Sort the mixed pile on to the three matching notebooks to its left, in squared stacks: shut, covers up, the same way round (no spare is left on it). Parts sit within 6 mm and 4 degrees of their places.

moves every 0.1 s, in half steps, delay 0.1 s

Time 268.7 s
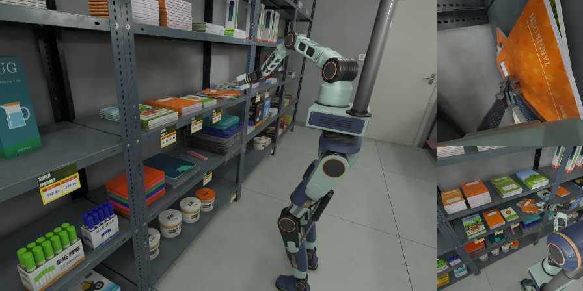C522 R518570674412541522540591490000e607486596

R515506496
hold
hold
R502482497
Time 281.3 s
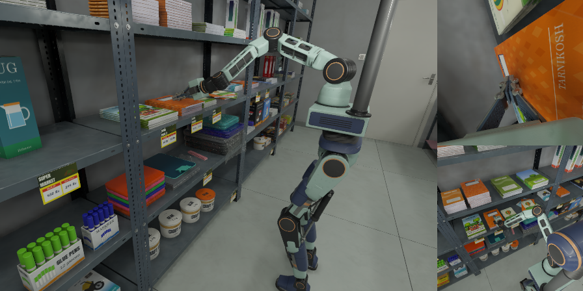C522 R452567562420541544536591481000e569488571

R511510491
hold
hold
R529486481e514482507
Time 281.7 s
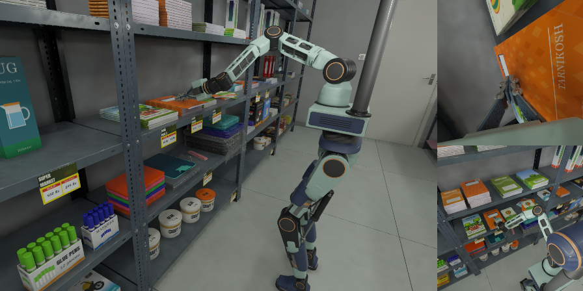C522 R454567560420541544536591480000e569487571

R559468465500500500500
R581464458503500507500
R590478452505500511524
R593488451507502512500
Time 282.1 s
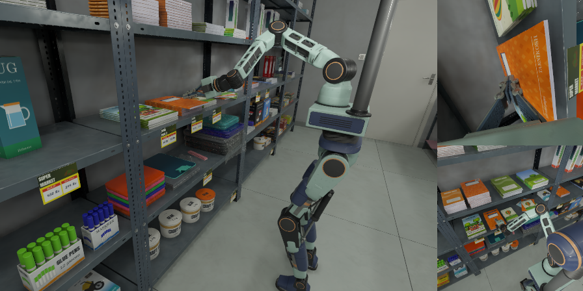C522 R470561551418537544532593482000e574480572

R593494451508502513500e494502494
R573516462507502512500e481526497
R551538474504502508500e470542494
R526530486504500505500
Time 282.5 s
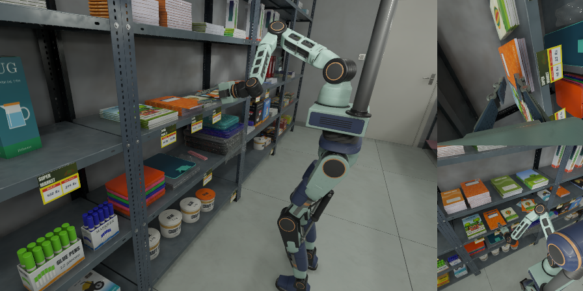C522 R487564543416528546525596486024e570484571

hold
hold
hold
R496502492
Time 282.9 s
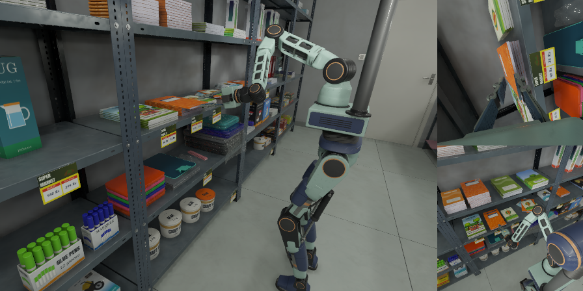C522 R487565542416527546524596487024e569486571

R488502489500502500500
R478500500
R472500513
R469500518498502499500
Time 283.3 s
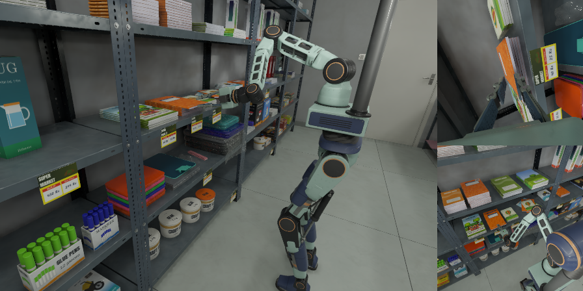C522 R483565542416527547524596487024e568486569

R468500519
R467498517
R470498516
R482500509
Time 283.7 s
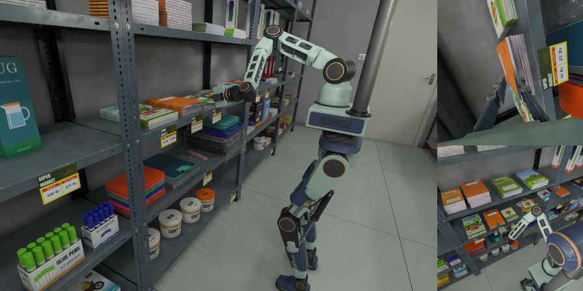C522 R476565546417528548524596486024e568486569

R495500504502502501500
hold
R500500500500500500500
hold
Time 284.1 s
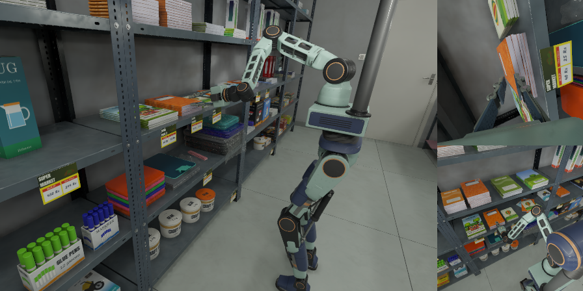C522 R476565546417527548524596486024e567487569

hold
R532490509502500504500
R564482523505502511476
R567488554509502516500
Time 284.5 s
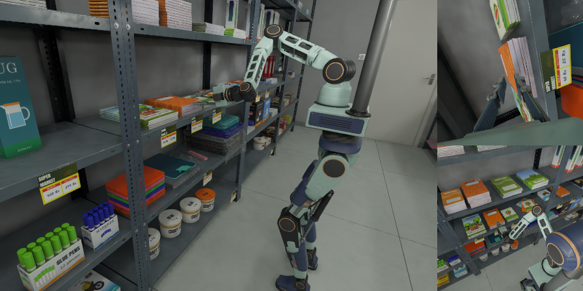C522 R484562550416522549519598489020e570485571

R555500583513504521500e530518542
R549506595514504522500
R551506597513504521500
R550504594513504521500
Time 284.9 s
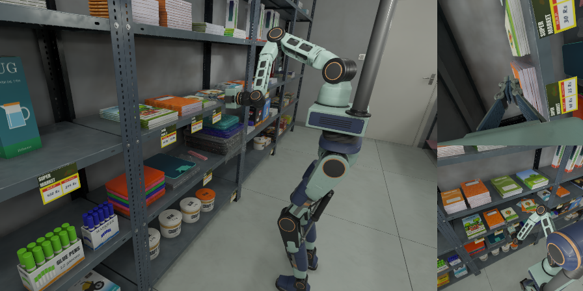C522 R494563568415506552505600497000e577489580

R550504594512504518500
R549502595509504516500
R551496597507504512500
R551494597504504508500
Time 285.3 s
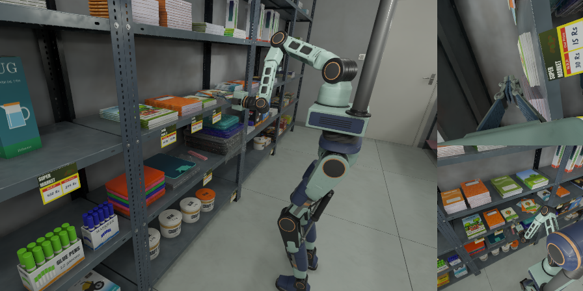C522 R505563589416492554493600504000e586491588

R550492594504504505500
R550490594502504501500
R551486597499504497500
R550484594496504495500
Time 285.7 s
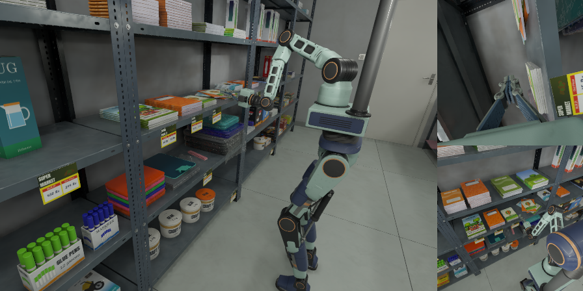C522 R516561610417490556492600505000e599485592

R550482591496504492500
R550480591493504488500
R550476591490504486500
R550476591490504486500
